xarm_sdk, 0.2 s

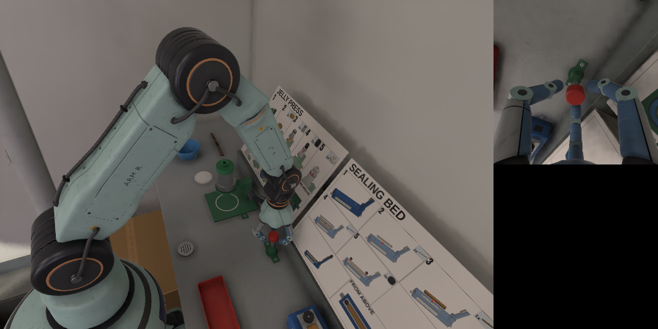R 424 -2 852, -1 0 -100, 99 -14 -1, 43, tips 0 -30 146, 25 14 146, -25 15 146. Base. Camera 104 -390 1571, 38 65 -66, 87 -49 1
arm.set_servo_cartesian([424.0, -1.7, 852.0, -179.4, 0.3, 82.0])
arm.set_gripper_position(254)
arm.move_thumb(0.0, -30.2, 145.8)
arm.move_index(25.0, 14.4, 145.6)
arm.move_middle(-24.8, 14.5, 145.6)
base.move(0.0, 0.0, 0.0)

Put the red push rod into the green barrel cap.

arm.set_servo_cartesian([424.0, -1.7, 852.2, -179.4, 0.3, 82.0])
arm.set_gripper_position(281)
arm.move_thumb(0.0, -29.7, 146.8)
arm.move_index(25.4, 14.4, 146.9)
arm.move_middle(-25.1, 14.4, 146.9)
base.move(-0.2, 0.0, 0.0)
